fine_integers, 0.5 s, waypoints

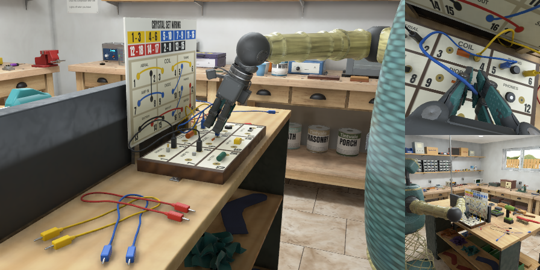R 659 -193 950, 42 10 -90, 28 -96 2, 11. Base. Camera 51 684 1219, 57 -77 -27, -80 -60 2
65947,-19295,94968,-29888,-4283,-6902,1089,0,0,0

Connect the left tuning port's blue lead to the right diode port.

66125,-19259,93700,-29871,-4268,-6912,6,-9,0,-4
